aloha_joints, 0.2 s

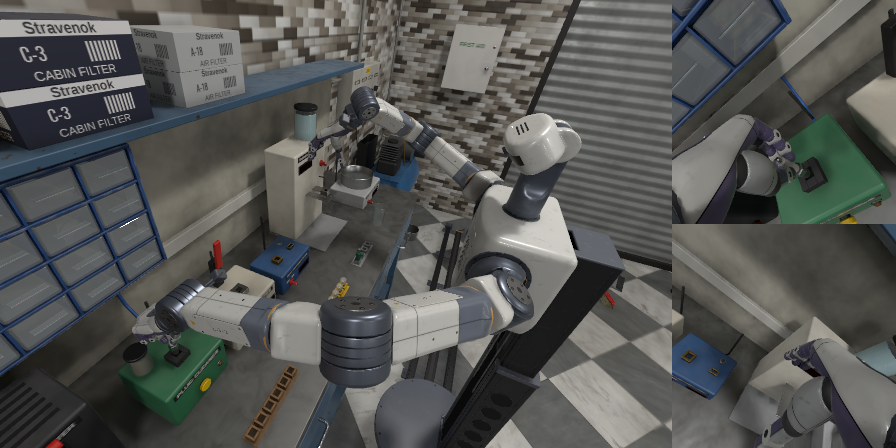R joints 107 32 -74 89 -107 95 -127, 611 -129 441, 0 0 -100, 100 0 0, 96, tips 15 -12 123, 21 106 124, 4 106 125, -13 107 122, -28 104 102. L joints -63 128 39 64 119 -33 0, 696 485 215, 5 0 -100, -100 0 -5, 2, tips 14 -39 124, 23 -58 125, 6 -54 125, -10 -43 56, -22 -42 51. Torso joints 786. Camera 218 728 848, 30 -76 -57, -91 -41 7
[-1.099, 2.242, 0.673, 1.116, 2.068, -0.571, 0.008, 0.02, 0.014, -0.039, 0.124, 0.023, -0.058, 0.125, 0.006, -0.054, 0.125, -0.010, -0.043, 0.056, -0.022, -0.042, 0.051, 1.860, 0.561, -1.285, 1.549, -1.874, 1.650, -2.209, 1.00, 0.015, -0.012, 0.123, 0.021, 0.106, 0.124, 0.004, 0.106, 0.125, -0.013, 0.107, 0.122, -0.028, 0.104, 0.102, 0.786]

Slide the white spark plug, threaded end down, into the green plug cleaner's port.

[-1.098, 2.243, 0.670, 1.120, 2.065, -0.567, 0.013, 0.00, 0.015, -0.047, 0.122, 0.022, -0.051, 0.123, 0.006, -0.052, 0.124, -0.010, -0.043, 0.056, -0.022, -0.042, 0.051, 1.860, 0.561, -1.285, 1.550, -1.873, 1.650, -2.209, 1.00, 0.015, -0.012, 0.123, 0.021, 0.106, 0.124, 0.004, 0.106, 0.125, -0.013, 0.107, 0.122, -0.028, 0.104, 0.102, 0.786]
